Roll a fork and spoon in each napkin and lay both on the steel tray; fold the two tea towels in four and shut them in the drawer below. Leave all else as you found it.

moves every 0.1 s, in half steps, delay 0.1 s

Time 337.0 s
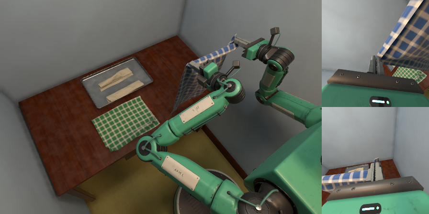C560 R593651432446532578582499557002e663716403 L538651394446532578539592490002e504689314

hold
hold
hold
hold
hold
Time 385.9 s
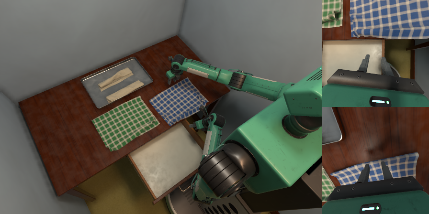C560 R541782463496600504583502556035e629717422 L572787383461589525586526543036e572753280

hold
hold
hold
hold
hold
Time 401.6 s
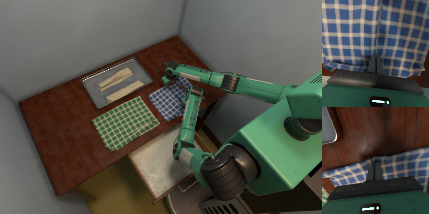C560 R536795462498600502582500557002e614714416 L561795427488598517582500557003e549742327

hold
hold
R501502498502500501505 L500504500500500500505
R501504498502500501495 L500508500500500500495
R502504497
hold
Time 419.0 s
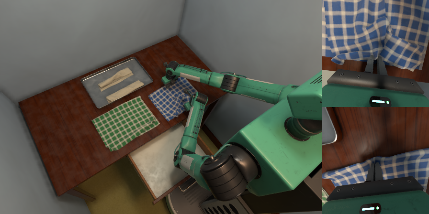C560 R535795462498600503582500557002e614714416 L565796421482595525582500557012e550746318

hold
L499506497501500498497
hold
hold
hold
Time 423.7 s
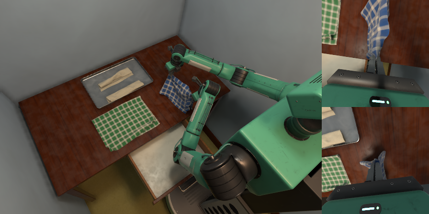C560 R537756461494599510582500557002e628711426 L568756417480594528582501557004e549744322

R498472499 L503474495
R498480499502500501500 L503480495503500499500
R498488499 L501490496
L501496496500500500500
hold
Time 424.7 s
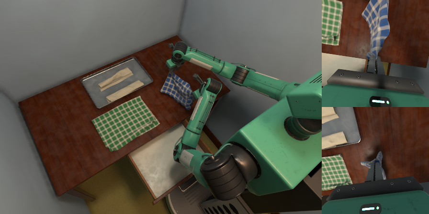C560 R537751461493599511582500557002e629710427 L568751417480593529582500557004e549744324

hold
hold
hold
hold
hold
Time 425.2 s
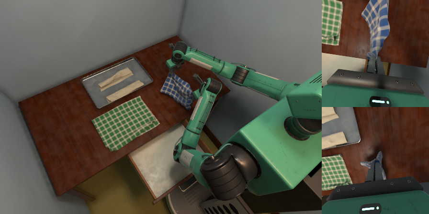C560 R537751461493599511582500557002e629710427 L568751417480593529582500557004e549744324

hold
hold
hold
hold
hold
B496504500
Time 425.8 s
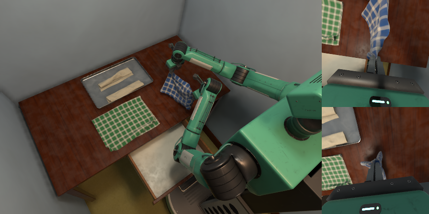C560 R537751461493599511582500557002e629710427 L568751417480593529582500557004e549744324

B487512500
B476523500
B466532500
B459537500
B456540500
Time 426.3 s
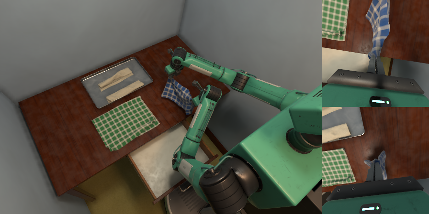C560 R534751447493599511582500557002e627710416 L566751402480594529582500557004e548744312

B459539500
B465533500
B473525500
B484514500
hold
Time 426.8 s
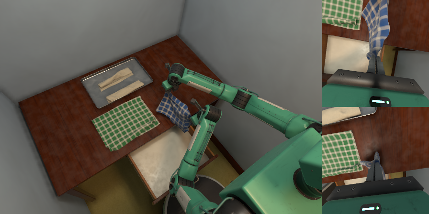C560 R530751421493599511582499557002e623710389 L561751376480593529582500557004e544744286

hold
hold
hold
hold
hold
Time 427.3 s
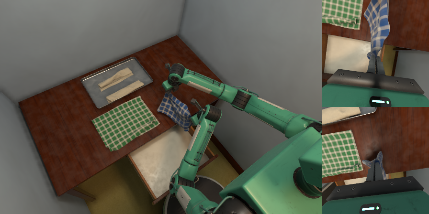C560 R531751422493599510582500557002e623710387 L562751377480594529582500557004e544744284

hold
hold
hold
hold
R501496496500500500500 L501498496
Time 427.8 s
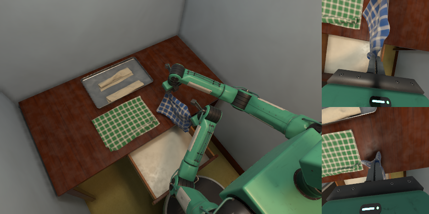C560 R531751421493599511582500557002e623710387 L562751377480594529582500557004e544744284

hold
hold
hold
hold
R507498497 L511498495
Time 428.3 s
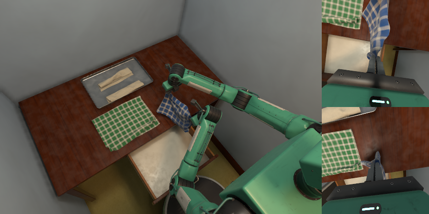C560 R531751421493599510582500557002e623710387 L562751377480594529582500557004e544744284

R518498495503500499500 L520498492501500498500
R530498491504500498500 L531498490502502497500
R540498488504500498500 L540498488502502497500e501500498
R543500486503500495500 L543498486502502497500e491498503
R544500489503502495500 L543498486503502495500e496500502
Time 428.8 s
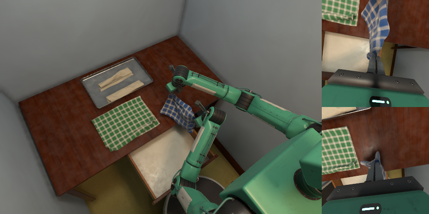C560 R538751419495599512582497557002e628712388 L569751375481593531583498556004e545744284

R541500489 L543500486503502495500e508502498
R541498489504500498500 L543498486503502495500e503498502
R542496488505500496500 L543498486503502495500e493496507
R544498489505500496500 L541498487e495496507
R541500489503500495500 L541498487502502497500e496496509
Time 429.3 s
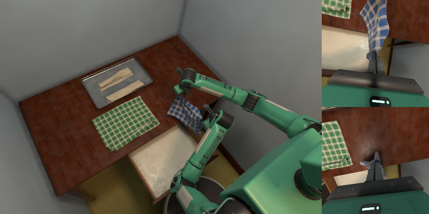C560 R549751417498599515583493556002e638715389 L580751372485593534583493555004e545744284

R541500489503500495500 L542496488503502495500e492494512
R542500488503502495500 L542496488502502494500e499496509
R542498488505502496500 L542496488502502494500e509498504
R544498489505500496500 L543498486503502495500e505498506
R544500489505500496500 L543500486503502495500e494494513
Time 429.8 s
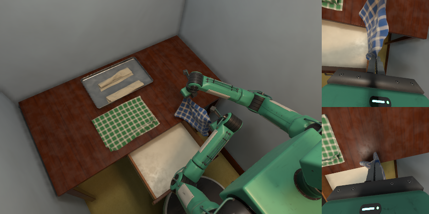C560 R560751414502598518583488555002e648717389 L591751370489593536584489553004e545743286

R544502489503502495500 L545500487502504494500e488490518
R544504489503502495500 L545502487502504494500e490488518
R547506488505500493500 L546504486502502494500e500494510
R548508487506500495500 L547506484503502492500e500494510
R545508487505500496500 L547506484505504493500e497492512
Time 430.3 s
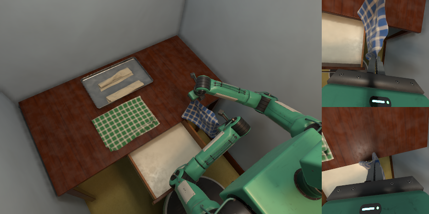C560 R572752412506597521582483554002e658718388 L602752368494592538584484551004e544741290

R544510489505502496500 L545508487503504495500e500494510
R543512491506502495500 L544510489502502494500e502494511
R540514491 L541512489502502494500e497492515
R536514493503500495500 L536514490502502494500e497494512
R534516497506500495500 L533514494503504492500e496494509
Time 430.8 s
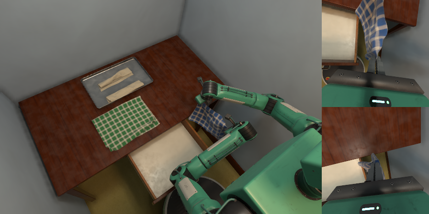C560 R583755410510596525582478553002e668719387 L614756365499591541585479549004e544739293

R528520498506502495500 L529518496503504492500e499498502
R526522498506502495500 L527522496503504492500e503502495
R524530500505502493500 L526528498503502492500e505508489
R523536501506500492500 L524534500503502492500
R518540502506500492500 L520538499504504491500
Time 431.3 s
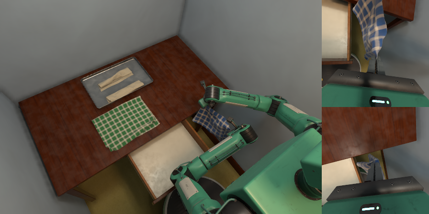C560 R591762410516595528581471551002e674719385 L621762365506590543584473546004e545739293

R513540502506502495500 L513540499504504491500
R506542499505502496500 L505542496
R499540497 L502540497
R497540498 L498540496499500497500
R495538497 L496540495e492504490
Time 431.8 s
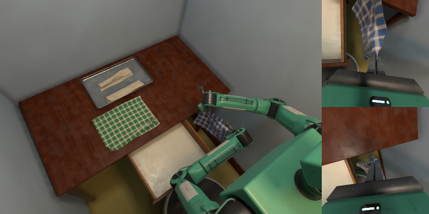C560 R593774410520593531580466549002e674722382 L623774366511589544584468545004e545742287

R496530495 L496532492498500499500
R493520495 L496520492
R497510498 L497510493
R498502496
R499498497
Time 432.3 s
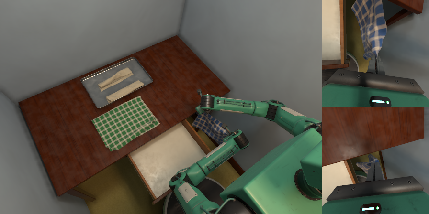C560 R592780410520593531580466549002e673724381 L622780365511589544583468545004e543743286

hold
L499498497
hold
hold
hold
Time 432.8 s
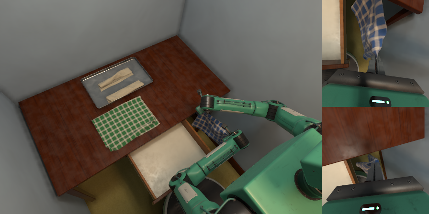C560 R592780409520593531580466549002e673724381 L622780365511589543583468545004e543743286

hold
hold
hold
R493498495 L496498495
R488502492 L492502490498500499500
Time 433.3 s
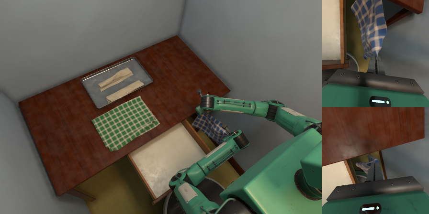C560 R592780409520593531580466549002e673724381 L622780365511589543583468545004e543743286

R483504486 L486506485497500498500
R480506484 L481508482
R478508483502498501500 L479508481498502496500
R478508483 L479508481
R478508483502500501500 L479510481497500498500
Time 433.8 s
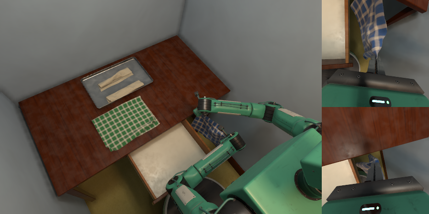C560 R588782406520593532580466549002e670726380 L618782362513590542583467545004e540744283

R477508484 L479510481
R477508484503500502500e481504499 L479510481497500498500
R477508484 L479510481
R480510484 L479510481497500498500e475500488
R478510483 L479510481497500498500
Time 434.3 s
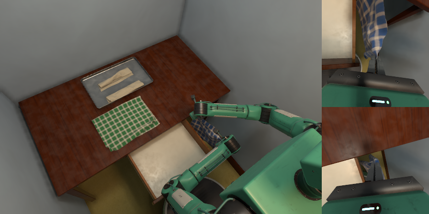C560 R582785402519593533581466549002e664728378 L613785357514591539582467546004e534745278

R478510483 L479510481497502498500
R478510483503500502500 L479512481497502498500
R480510484 L479512481497500498500
R478510483 L481512482497500498500
R477508484 L479510481497500498500
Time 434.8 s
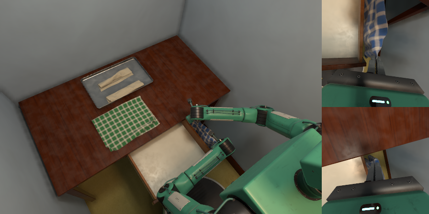C560 R577788398518592534581466548002e661730376 L608788354516592537582467547004e530745274

R477508484502498501500 L479510481
R479510485503500502500 L479510481497500498500
R480510484503500502500 L481512482
R478510483 L481512482497500498500
R479510485 L479512481497500498500
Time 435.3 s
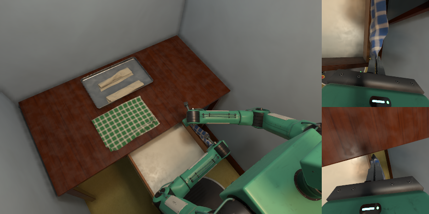C560 R572792394517592535581467548002e656732373 L603792350517592535581467548004e525745270

R479510485503500502500 L478510483e475496488
R477508484 L478510483497500498500
R478510483 L481510482
R477510484502500501500 L481510482498502499500
R479510485503500502500 L479512481498502499500
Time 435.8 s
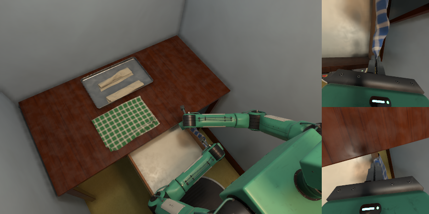C560 R566795390517592536581467548002e651734371 L597795346519593533581466549004e520745266

R479508485 L479512481497500498500
R478508483 L479512481
R480510484 L481510482498500499500
R480510484503498502500 L480510484497500498500
R479508485e479500495 L480510484
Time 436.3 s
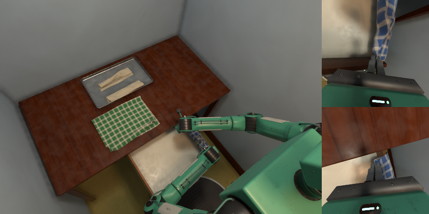C560 R560798386516591537582467547002e644736367 L591799342520593531580466549004e515744260

R479508485 L479510481
R477506484502500501500 L479508481498500499500
R478506483 L479508481
R478506483 L478508483497502498500
R477506484 L478508483e475490488
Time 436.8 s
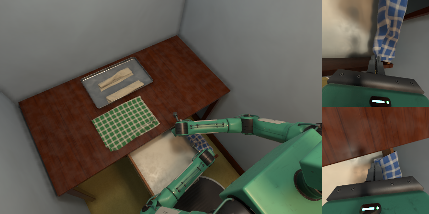C560 R555801382515591538582467547002e639737364 L586801338521593529580466550004e511743255

R479506485 L478506483498500499500e476490489
R477506484 L479506481498500499500
R478504483 L479506481
R478504483 L479506481498500499500
R480504484 L481506482
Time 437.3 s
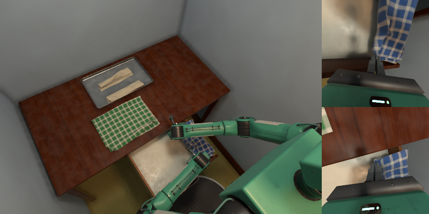C560 R550803378515591538582467547002e634737362 L580803334522593528580466550004e506741252

R483502489 L485504487498500499500
R487500491 L490502490
L495500494498500499500
hold
hold
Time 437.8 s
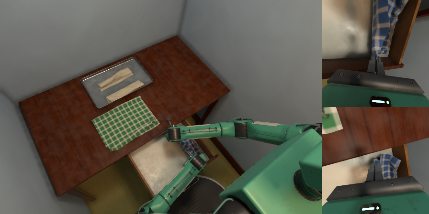C560 R546803376515591538582467547002e630738360 L577804332523593527579466551004e503740249

hold
hold
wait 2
R500498500e495490511
Re490478532
Re487466547
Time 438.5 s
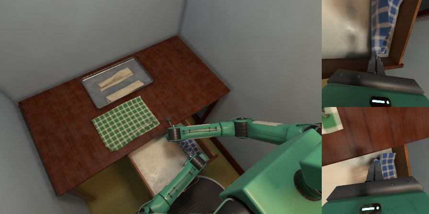C560 R546803376515591539582467547002e629736362 L577804332523593527579466551004e503740249

R502498501e484460552
Re481456550
Re478456546
R500500500e480464532 L501500496
R498502499e484482513 L499504494
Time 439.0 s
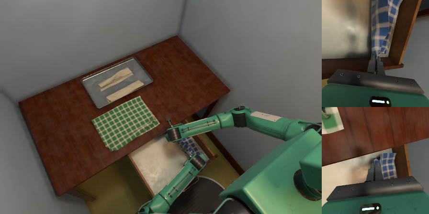C560 R546804376515591539582466547002e625726374 L577804332523593527579466551004e503740249

R496506495e487496498 L497506493
R496506495 L496506492
R493506495 L493506493
R493506495501502498500 L495508494499500497500
R493506495 L495508494
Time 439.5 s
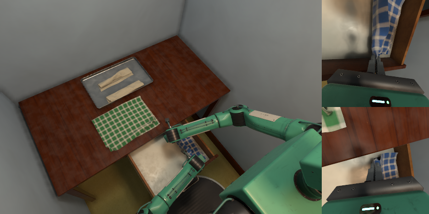C560 R544805375515591538582466547002e623725373 L575805331523593527579466551004e503740247

R495506497 L496508492
R496506495 L496506492
R496508495 L497506493
R493508495 L497506493501502498500
R493506495 L496508492
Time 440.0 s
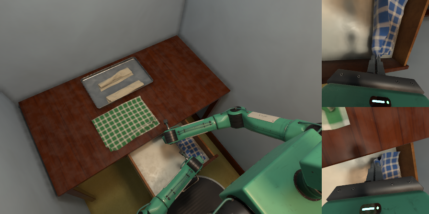C560 R543807374516591539582466546002e620726371 L574808329524593528579465550004e502739246

R495506497503500499500 L494508491
R496506495 L496506492
R495506494 L497506493498500499500
R495508497 L497508493
R495508497501500498500 L496508495499500497500
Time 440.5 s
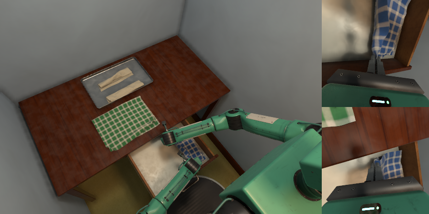C560 R541809372517590539582465546002e617727368 L572810328525593528579464550004e500739244

R495506497 L495508494
R493506495 L496508492
R495506494 L496508492
R496506495 L496506492
R495506497503500499500 L496506492501500498500
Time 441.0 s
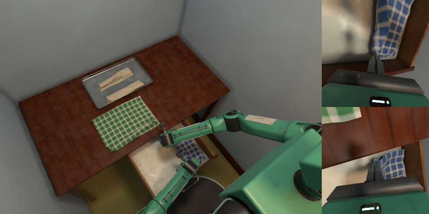C560 R539812371518590539582464545002e615727365 L570812327526593528578463550004e500738243

R495508497 L496506495
R495506497501500498500 L496508495499500497500
R495506497 L496508495
R495506497501500498500 L496506495
R496506495 L495506494501502498500
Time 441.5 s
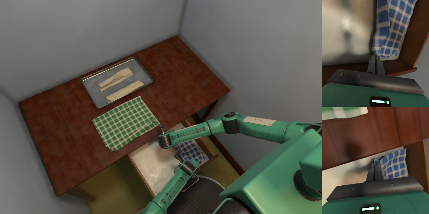C560 R537814370519590540581463545002e612727362 L568814326527592528578462550004e499738241

R496506495503500499500 L495508494
R495508497 L495508494499500497500
R495508497501500498500 L497508493499500497500e490494500
R495506497501500498500 L496508495
R495506497 L496506495501500498500
